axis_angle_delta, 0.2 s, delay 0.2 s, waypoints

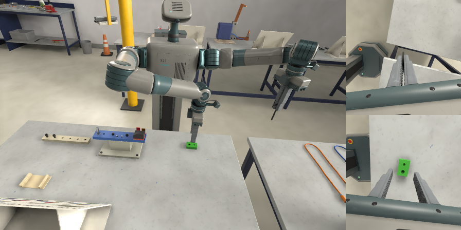R 464 88 80, 0 -1 -100, 99 -17 0, 56. L 498 451 279, 0 0 -100, 97 25 0, 5. Base. Camera 1150 -128 724, -80 12 -59, 10 99 6

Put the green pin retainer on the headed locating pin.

right position: 0.1 0.0 -1.5; rotation: 0.15 -0.09 -0.98 0.9
left position: 0.0 -0.1 0.0; rotation: -0.17 0.02 -0.99 0.9; gripper: 0.1
base: 0.0 0.0 0.0
